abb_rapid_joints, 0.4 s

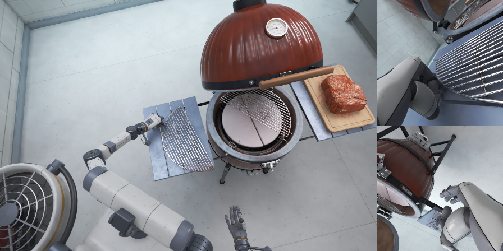R joints -44 13 33 113 91 -59 97, 287 -260 937, 80 59 9, 6 6 -100, 41, tips 21 44 80, 21 100 125, 4 99 125, -13 101 122, -38 122 87. L joints 11 54 -38 68 -17 11 70, 492 344 848, 40 -10 -91, -88 24 -42, 0, tips 21 -44 80, 17 -47 124, 6 -44 74, -10 -40 66, -22 -38 60. Torso joints 690. Camera 144 -170 2108, 30 27 -91, 53 -84 -7
T_ROB_R: MoveAbsJ [-44.5,13.2,32.7,112.6,91.1,-59.1,96.6], vmax, fine, tool0;
T_ROB_R: g_MoveTo 41.1;
T_ROB_R: Set_thumb [20.9,43.7,80.4];
T_ROB_R: Set_index [20.9,100.1,125.2];
T_ROB_R: Set_middle [4.2,99.5,125.3];
T_ROB_R: Set_ring [-12.6,100.5,121.6];
T_ROB_R: Set_little [-38.3,121.8,86.5];
T_ROB_L: MoveAbsJ [11.4,53.6,-37.8,68.1,-16.5,11.2,70.4], vmax, fine, tool0;
T_ROB_L: g_MoveTo 0.0;
T_ROB_L: Set_thumb [20.9,-43.9,80.3];
T_ROB_L: Set_index [17.3,-47.4,124.3];
T_ROB_L: Set_middle [6.1,-43.7,74.3];
T_ROB_L: Set_ring [-10.1,-40.1,66.1];
T_ROB_L: Set_little [-22.2,-38.5,59.7];
Set_torso [689.7];

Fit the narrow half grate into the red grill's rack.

T_ROB_R: MoveAbsJ [-44.5,13.2,32.7,112.6,91.1,-59.1,96.7], vmax, fine, tool0;
T_ROB_R: g_MoveTo 40.9;
T_ROB_R: Set_thumb [20.9,43.8,80.3];
T_ROB_R: Set_index [20.9,100.3,125.2];
T_ROB_R: Set_middle [4.2,99.2,125.0];
T_ROB_R: Set_ring [-12.6,99.9,121.6];
T_ROB_R: Set_little [-38.2,121.8,86.6];
T_ROB_L: MoveAbsJ [4.9,53.6,-34.4,77.0,-16.1,5.4,68.5], vmax, fine, tool0;
T_ROB_L: Set_thumb [20.9,-44.0,80.2];
T_ROB_L: Set_index [16.2,-49.6,125.4];
T_ROB_L: Set_middle [5.9,-43.6,73.9];
T_ROB_L: Set_ring [-10.1,-40.1,66.6];
T_ROB_L: Set_little [-22.0,-38.3,60.4];
